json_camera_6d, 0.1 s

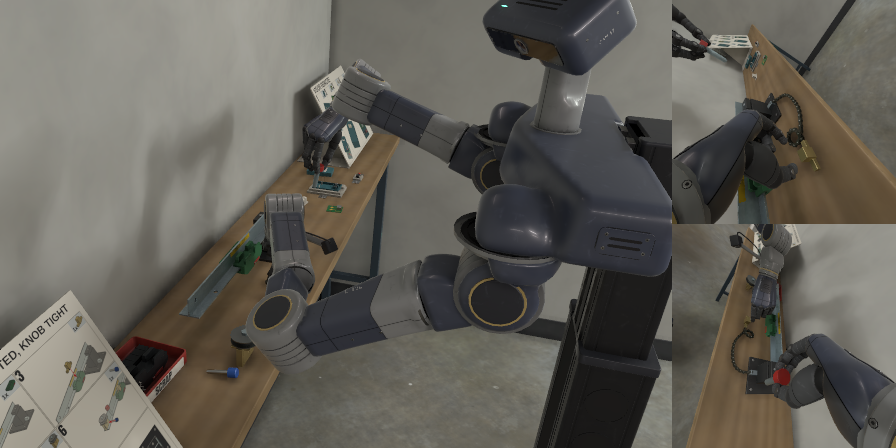R -41 -139 1417, -21 86 46, -63 24 -74, 18, tips 15 29 124, 24 62 125, 5 63 125, -10 43 56, -22 41 51. L -129 102 1269, -38 79 48, -26 40 -88, 20, tips 15 -22 124, 15 -71 126, 6 -44 74, -10 -40 66, -21 -39 60. Base. Camera 721, 5 -90 -44
{"right": {"position": [-0.041, -0.139, 1.417], "rotation": [0.750, 0.450, -0.485, -0.626, 0.245, -0.741], "gripper": 0.018, "thumb": [0.015, 0.029, 0.124], "index": [0.024, 0.062, 0.125], "middle": [0.005, 0.063, 0.125], "ring": [-0.010, 0.043, 0.056], "little": [-0.022, 0.041, 0.051]}, "left": {"position": [-0.129, 0.102, 1.269], "rotation": [0.888, 0.456, -0.055, -0.262, 0.405, -0.876], "gripper": 0.020, "thumb": [0.015, -0.022, 0.124], "index": [0.015, -0.071, 0.126], "middle": [0.006, -0.044, 0.074], "ring": [-0.010, -0.040, 0.066], "little": [-0.021, -0.039, 0.060]}, "base": [0.000, 0.000, 0.000]}

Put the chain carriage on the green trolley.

{"right": {"position": [-0.041, -0.139, 1.417], "rotation": [0.750, 0.450, -0.485, -0.626, 0.245, -0.740], "gripper": 0.004, "thumb": [0.016, 0.049, 0.118], "index": [0.022, 0.053, 0.122], "middle": [0.006, 0.054, 0.122], "ring": [-0.010, 0.043, 0.056], "little": [-0.021, 0.041, 0.052]}, "left": {"position": [-0.130, 0.102, 1.269], "rotation": [0.890, 0.453, -0.057, -0.263, 0.407, -0.875], "gripper": 0.020, "thumb": [0.015, -0.022, 0.124], "index": [0.015, -0.071, 0.125], "middle": [0.006, -0.044, 0.073], "ring": [-0.010, -0.040, 0.065], "little": [-0.021, -0.039, 0.059]}, "base": [0.000, 0.000, 0.000]}
